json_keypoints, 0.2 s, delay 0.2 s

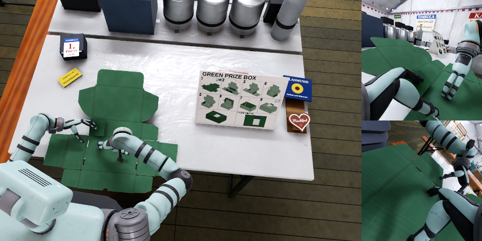R 402 -36 781, -1 -17 -99, 11 98 -17, 81, tips 13 -31 89, 18 110 90, 3 111 90. L 453 94 809, -42 -70 -57, -85 52 -2, 67, tips 13 -1 106, 17 -78 107, 4 -83 106. Base. Camera 19 -377 2111, 40 4 -91, 15 -99 2
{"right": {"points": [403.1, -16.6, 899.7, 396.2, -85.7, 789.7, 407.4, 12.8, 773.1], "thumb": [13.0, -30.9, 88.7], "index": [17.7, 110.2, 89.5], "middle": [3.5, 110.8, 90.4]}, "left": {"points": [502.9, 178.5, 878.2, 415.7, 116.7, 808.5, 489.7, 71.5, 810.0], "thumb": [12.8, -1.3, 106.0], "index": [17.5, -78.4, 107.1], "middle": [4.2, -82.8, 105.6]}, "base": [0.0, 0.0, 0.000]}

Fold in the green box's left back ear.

{"right": {"points": [404.4, -13.1, 888.2, 396.4, -88.2, 782.2, 407.2, 9.4, 760.1], "thumb": [12.6, -31.2, 89.4], "middle": [4.1, 103.7, 96.1]}, "left": {"points": [507.1, 185.9, 883.5, 412.7, 124.0, 818.8, 499.3, 72.9, 819.4], "thumb": [12.6, 8.8, 104.0], "index": [17.4, -87.9, 104.9], "middle": [3.4, -90.0, 105.0]}, "base": [0.0, -0.1, 0.000]}
